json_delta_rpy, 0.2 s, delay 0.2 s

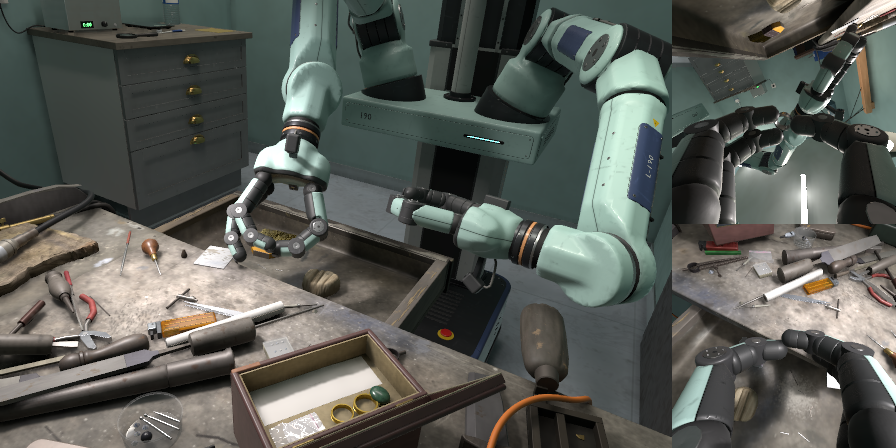R 839 13 104, 68 24 -69, 39 -92 7, 13, tips 0 -8 158, 15 6 159, -15 50 175. L 695 139 170, -13 -99 -1, 94 -13 31, 10, tips 0 19 159, 15 -15 160, -15 -12 160. Camera 1310 371 453, -78 -43 -45, -51 86 6

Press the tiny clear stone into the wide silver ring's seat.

{"right": {"grip": 0.08}, "left": {"grip": 0.00}}
